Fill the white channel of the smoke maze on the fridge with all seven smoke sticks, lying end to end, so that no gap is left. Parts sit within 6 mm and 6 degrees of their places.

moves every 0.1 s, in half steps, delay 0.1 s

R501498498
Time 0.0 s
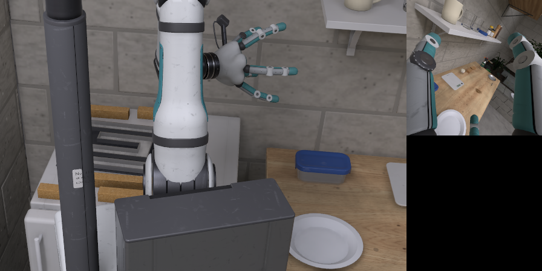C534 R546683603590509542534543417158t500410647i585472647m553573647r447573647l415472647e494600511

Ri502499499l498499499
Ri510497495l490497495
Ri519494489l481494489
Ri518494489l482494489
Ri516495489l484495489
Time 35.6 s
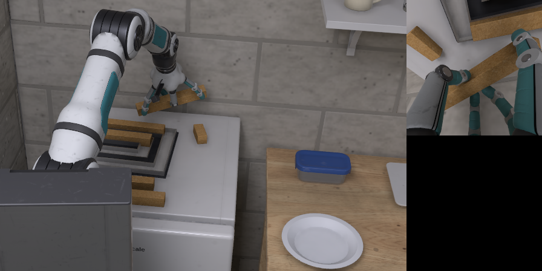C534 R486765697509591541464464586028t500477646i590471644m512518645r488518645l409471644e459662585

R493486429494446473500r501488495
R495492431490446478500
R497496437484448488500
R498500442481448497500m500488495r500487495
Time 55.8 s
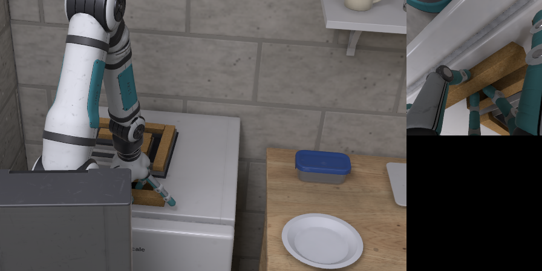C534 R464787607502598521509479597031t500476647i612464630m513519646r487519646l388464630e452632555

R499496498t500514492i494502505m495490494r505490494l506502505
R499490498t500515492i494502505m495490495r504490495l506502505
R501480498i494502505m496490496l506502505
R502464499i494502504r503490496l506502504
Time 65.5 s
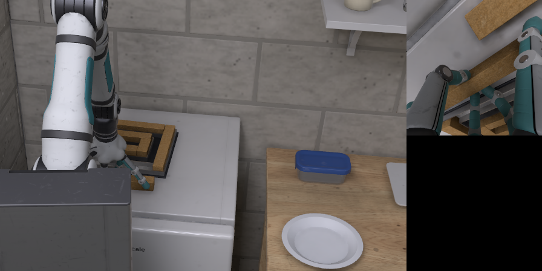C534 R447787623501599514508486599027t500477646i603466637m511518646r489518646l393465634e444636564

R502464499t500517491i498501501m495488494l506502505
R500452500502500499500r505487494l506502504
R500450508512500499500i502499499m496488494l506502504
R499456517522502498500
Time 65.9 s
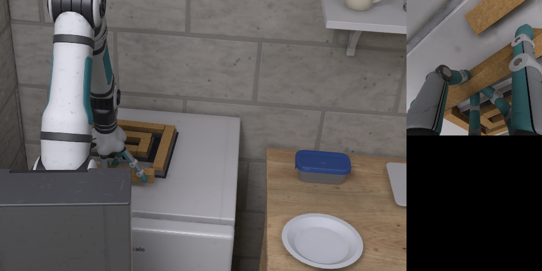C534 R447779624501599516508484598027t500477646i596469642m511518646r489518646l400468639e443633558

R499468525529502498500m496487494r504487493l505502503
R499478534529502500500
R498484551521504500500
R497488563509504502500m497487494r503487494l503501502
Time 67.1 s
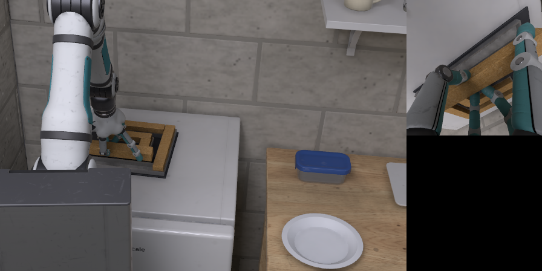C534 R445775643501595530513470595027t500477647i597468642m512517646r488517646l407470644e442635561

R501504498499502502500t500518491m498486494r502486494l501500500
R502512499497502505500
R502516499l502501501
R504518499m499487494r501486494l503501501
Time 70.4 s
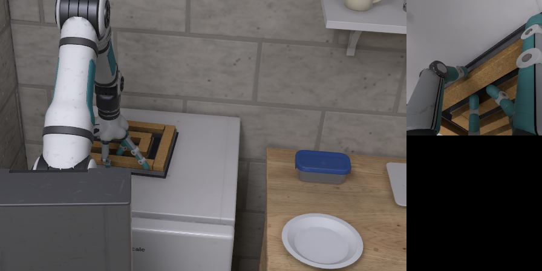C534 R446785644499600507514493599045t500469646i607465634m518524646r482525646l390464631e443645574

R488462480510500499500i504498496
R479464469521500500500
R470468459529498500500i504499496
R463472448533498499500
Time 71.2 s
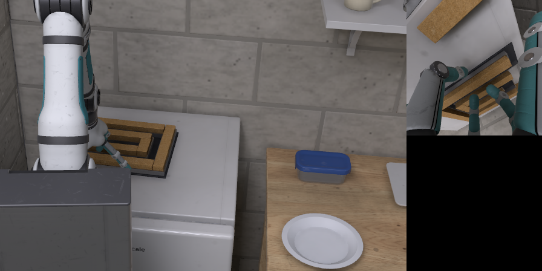C534 R432772627497593537513464592044t500470646i610465632m518524646r482525646l388463629e438629551

R449490437494498500500
R453492445491498498500i502499498
R457496450491500496500i502499498
R465500456490500494500
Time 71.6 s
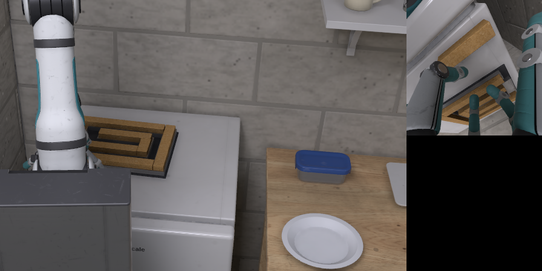C534 R422770613497594533512467594044t500470646i608465633m518524646r482525646l388463629e435624541

R477504469492500494500
R486506481i504499496
hold
hold
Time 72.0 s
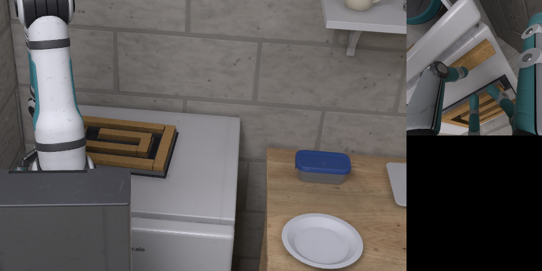C534 R417771608501596529510471595044t500470646i608465633m518524646r482525646l388463629e432624539

hold
Ri506498494
R502504499
R502520501498500499500i504499496
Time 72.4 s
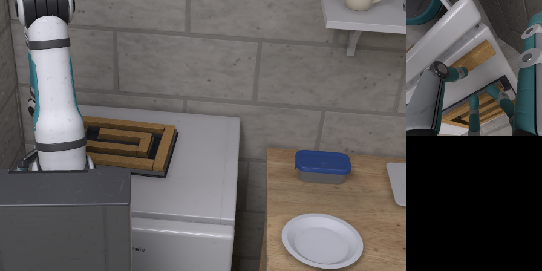C534 R417771608500596529511471595044t500470646i609465633m518524646r482525646l388463629e432624539

R503536503497502497500i504499496
R503548503497500497500
R502552499498500499500i504499496
R502544499
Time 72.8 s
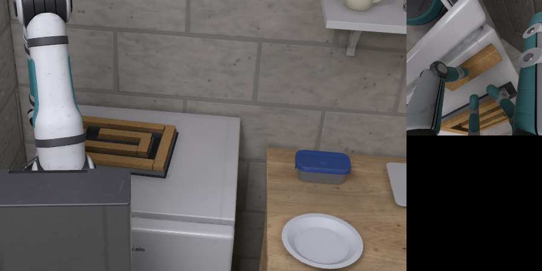C534 R417780608503596527510473596044t500470646i610465632m518524646r482525646l388463629e429627547

R501532498
R501518498
R501508498
hold
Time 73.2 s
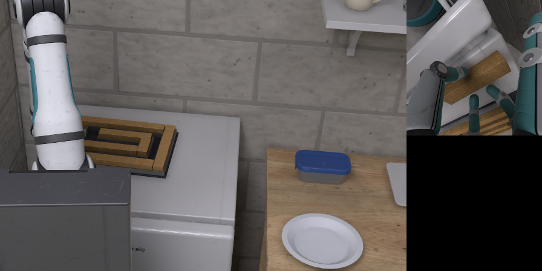C534 R417787608503596527510473596044t500470646i610465632m518524646r482525646l388463629e427632555

hold
R502498499
hold
Rt500502500i503499497m499499500r501498500
Rt500506500m497496500r503495500
Rt500509500m495493500r505493500
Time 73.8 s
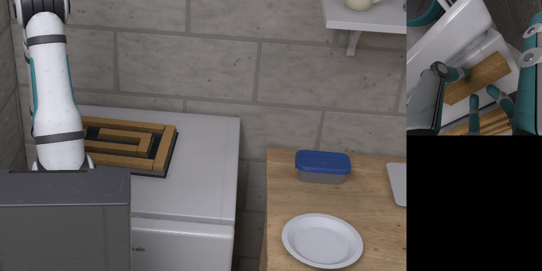C534 R417787608503596527510473596043t500471646i610465632m518524646r482524646l388463629e427632555

Rt500511500m493491500r507491500
Rt500502500m497497500r502497500
Rt500506496i501499499m498496497r503495497l503501503
Rt500512492i498500501m496491493r505491493l505502505
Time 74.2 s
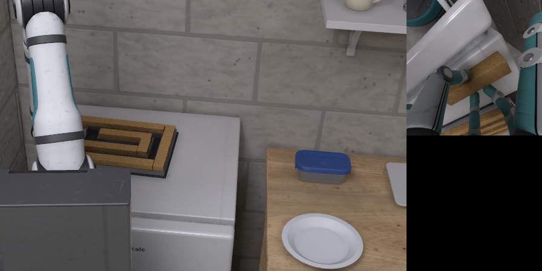C534 R417787608503596527510473596032t500476648i610465632m514520648r486520648l388464629e427632555

Rt500516491i495501504m495490493r506489493l506502505
R504494499i494502505r504490494l506502505
R504484499t500516492i496502503m496490496r504489495l506502505
R504474499i497501502l506502505
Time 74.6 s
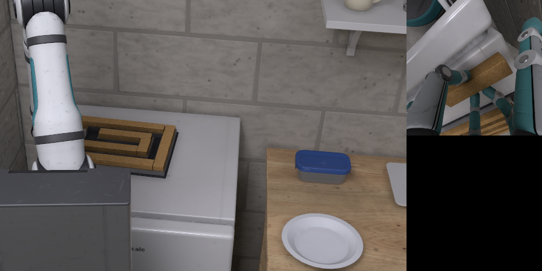C534 R417786608503596527511473596029t500477646i603466638m512519645r488518645l394466635e427632555

R502466499500502500500l506502504
R502458501r503489495l506502504
R500456508501508504500
R503454532505522511500t500517491i502499498m497489495r503488495l505502503
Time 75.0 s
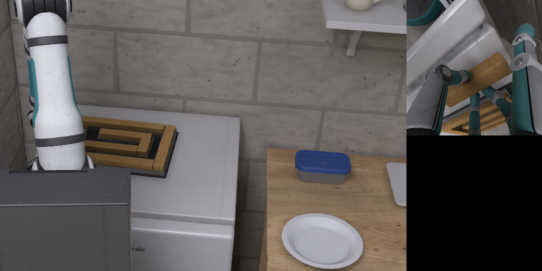C534 R417779609503596527512473595029t500477646i597468642m512518645r488518645l401468640e429628549

R504454557509536518500
R503462570511546524500
R504472574510550526500m498489495r502488495l504501502
R505480576510550526500
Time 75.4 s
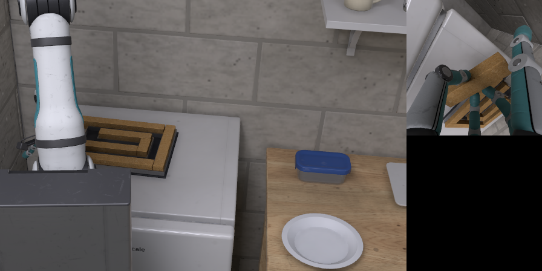C534 R417770622497594533542471586029t500477646i595469643m512518645r488518645l405470643e432626545

R505484577510550526500
R505488577507550525500m499488496r502488495l503501501
R503492578504550522500
R502494572499548517500
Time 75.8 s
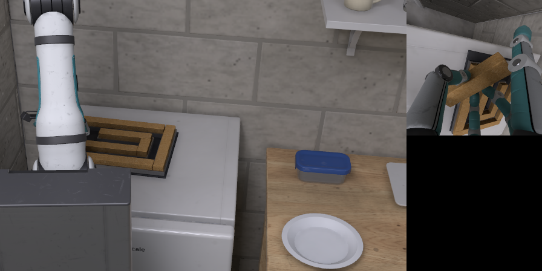C534 R417767639493592539575479562029t500477646i595469643m512518645r488518645l409471645e433629552

R503496568493546512500m500488495r501487495l501500500
R503498568487548504500
R501500570478550496500
R499502571474550489500
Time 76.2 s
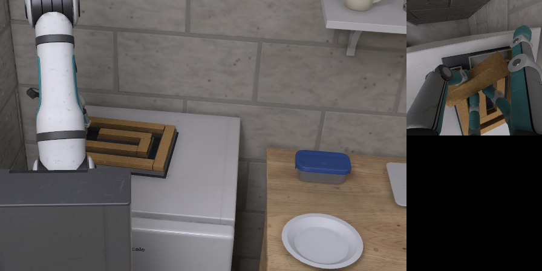C534 R417767655501595532594488532028t500477646i595469643m513518645r488518645l411471645e431635561

R500506566473548485500r500487495
R501508556474542480500
R501510549476536480500
R500512544478532479500
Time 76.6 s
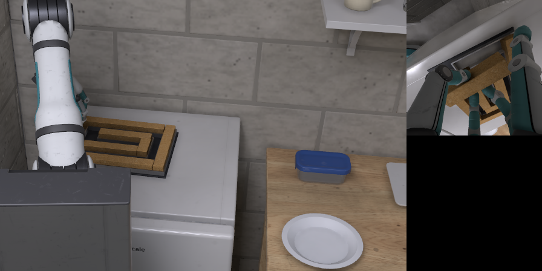C534 R416769668521597509598479503028t500477646i595469643m513518645r487517645l411471645e425650577

R500516535479528479500m501488496r499487496
R501518525485520483500
R500518515491512490500
R502512506494506493500
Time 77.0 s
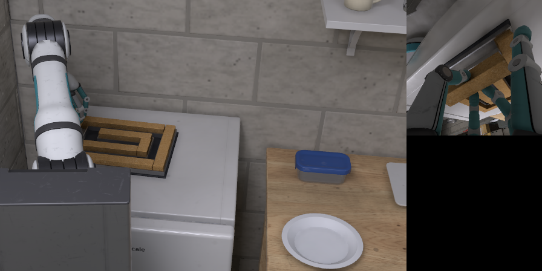C534 R416774675534594491593465489029t500477646i595469643m513518645r487517646l411471645e420672589

R502504501
hold
Rm502488496r499487495
hold
hold
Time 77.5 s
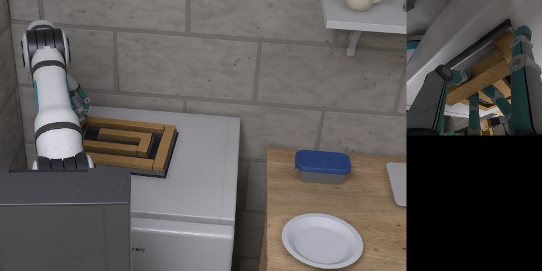C534 R416775675536593488592463488029t500476646i595469643m513518645r487517646l411471645e419677591

hold
hold
Rt500518490m503488496r498487495
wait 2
R501502496
R501510496r497487495
R501516498501498498500
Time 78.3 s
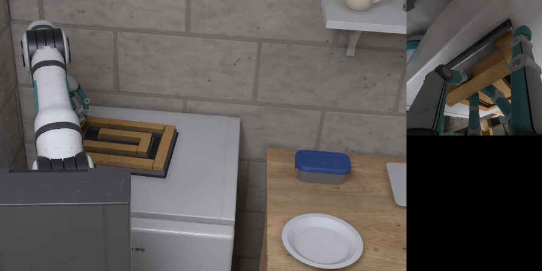C534 R416776675536593488592463488029t500476647i595469643m513517645r487517646l411471645e419677591

R501518498
R501518498500500500500
R502518499
R502512499m504489497r496488496
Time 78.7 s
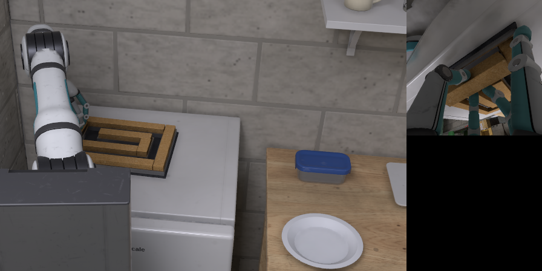C534 R416780675537592489592462489029t500476647i595469643m513517645r487517645l411471645e418679592

R502506499
R501500502501496502500
R499498504501494504500
R505500503504498515500
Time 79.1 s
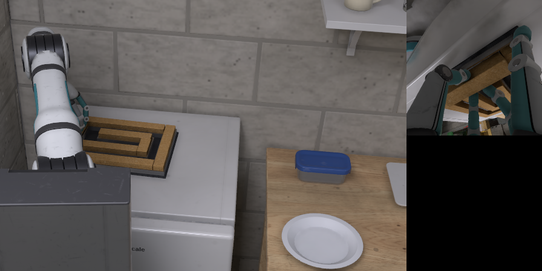C534 R416782676536593489592463490029t500476647i595469643m514517646r486517646l411471645e418681593

R512502499506502529500
R515506496507502531500
R511508495508502523500
R505512495510500512500
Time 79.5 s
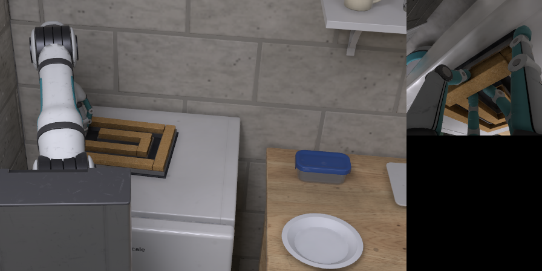C534 R417783676519598493597480489030t500476647i595469643m515517646r486517646l411471645e423675592

R502510493509500504500
R501504496506500500500t500519489m502488495
hold
R501498498
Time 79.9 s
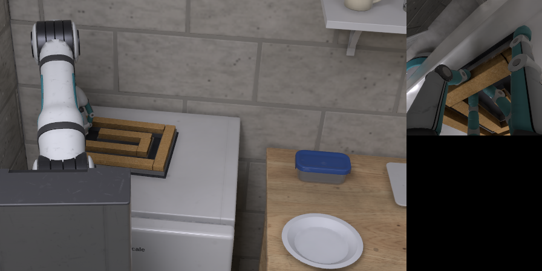C534 R417785675516599498598484488030t500476646i595469643m515517646r486517646l411471645e425671590

hold
Rt500514493i504499498m501491497r499491497
Rt500505498i501500499m500497499r499497499
Rt500499500i499500500m501500500r499500500
Ri499500501m501501500r499501500
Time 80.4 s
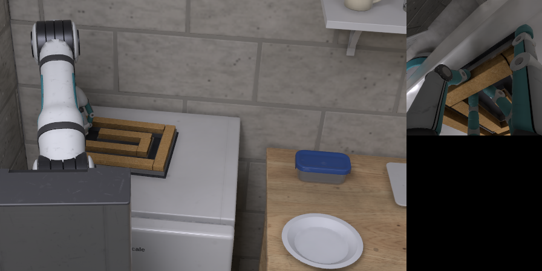C534 R417785675516599498598484488030t500476647i596469642m515517646r486517646l411471645e425671590

Rt500500499
Rt500500499m501501500r499501500
Rt500498499i502499499m502503500r498503500l496499498
Rt500496500i503499498m503504500r497504500
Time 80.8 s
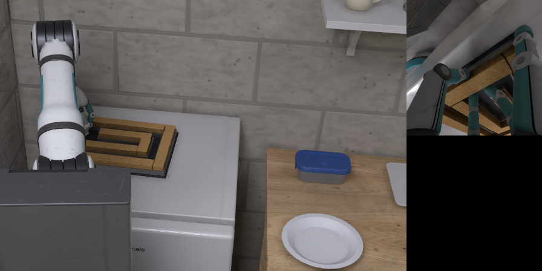C534 R417785675516599498598484488034t500474647i595469643m516519646r485519646l411471645e425671590

Rm502503500l496499498
Ri507498495r499503500l490497495
R501496498i512497491m500502500l485495491
R501488498i510497493l485495490
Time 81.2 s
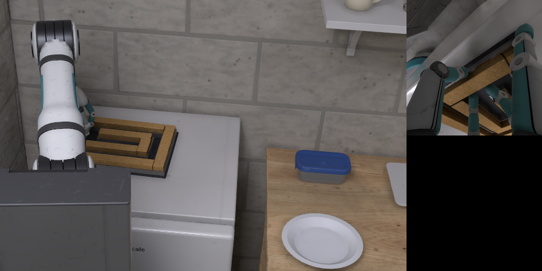C534 R417785675516599498598484488042t500470646i598468642m518522646r482522646l405469642e425671590

R504476499502500501500m500502501r500501501l489496491
R503464497509500504500i504499496l493498494
R503456495519498509500i506498495
R503452495535498515500i506498495
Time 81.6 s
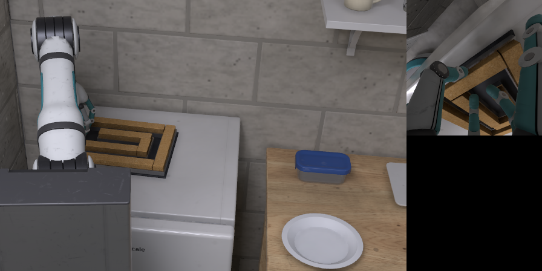C534 R417781675515599501598486487044t500470647i607465635m518524647r482524647l390464632e425667588

R504452493548496522500
R506448492552496523500l499500499
R507440494550496521500
R503432495531498514500
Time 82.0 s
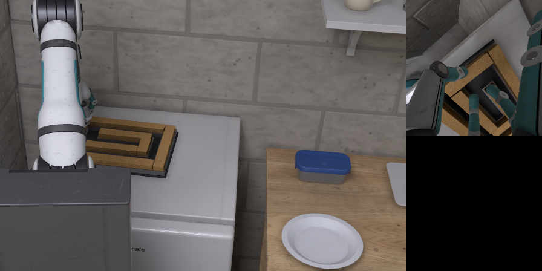C534 R417771675500595532599504488044t500470647i612464630m518525647r482524647l388464630e430648576

R503432497
R500446500
R502464499
R502482499
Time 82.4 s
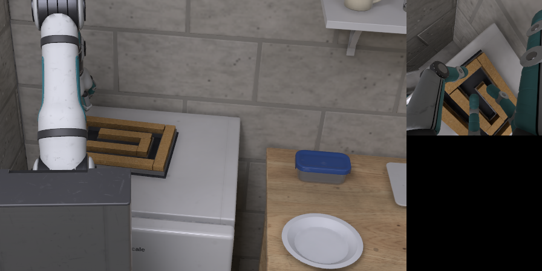C534 R417758675494589544599512490044t500470647i612464630m518525647r482524647l387464629e433640567

hold
R501498498
hold
hold
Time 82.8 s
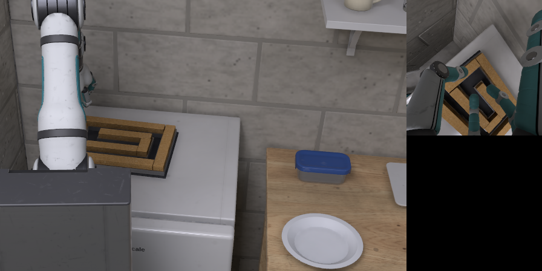C534 R417756675494590544599512490044t500470647i612464630m518525647r482524647l387464629e433639566

hold
hold
hold
hold
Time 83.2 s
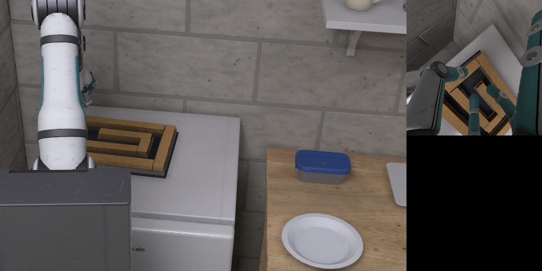C534 R417755675494590544599512490044t500470647i612464630m518525647r482524647l387464629e433639566

hold
hold
hold
hold
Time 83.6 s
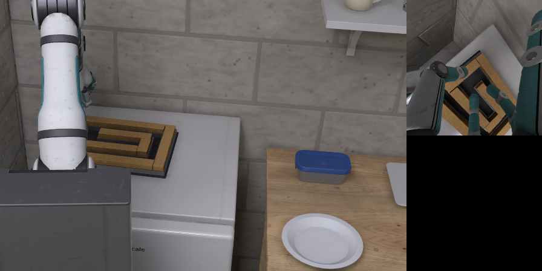C534 R417755675494590544599512490044t500470647i612464630m518525647r482524647l387464629e433639566

done
